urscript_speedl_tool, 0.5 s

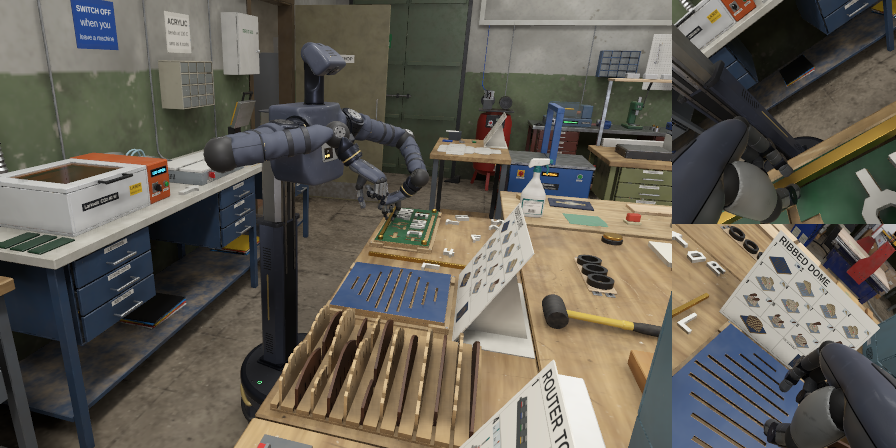R 111 382 1297, 0 100 0, 98 0 -21, 19, tips 15 23 125, 15 71 125, 6 44 74, -10 40 66, -21 39 59. L 238 609 1881, -3 99 11, 97 5 -24, 1, tips 15 -35 124, 16 -58 125, 7 -44 65, -10 -41 58, -21 -41 53. Base. Camera 653, 1 32 95, 100 -2 0

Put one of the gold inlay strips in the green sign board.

speedl(in_tool([0.000, 0.000, 0.000, 0.00, 0.00, 0.00]), a=5) # right
rq_move(203) # right
set_thumb([0.000, 0.000, 0.000]) # right
set_index([0.000, 0.000, 0.000]) # right
set_middle([0.000, 0.000, 0.000]) # right
set_ring([0.000, 0.000, 0.000]) # right
set_little([0.000, 0.000, 0.000]) # right
speedl(in_tool([0.000, 0.001, 0.009, 0.00, -0.15, 0.02]), a=5) # left
rq_move(254) # left
set_thumb([0.000, 0.000, 0.000]) # left
set_index([0.000, 0.000, 0.000]) # left
set_middle([0.000, 0.000, 0.000]) # left
set_ring([0.000, 0.000, 0.000]) # left
set_little([0.000, 0.000, 0.000]) # left
set_base([0.000, 0.000, 0.000])
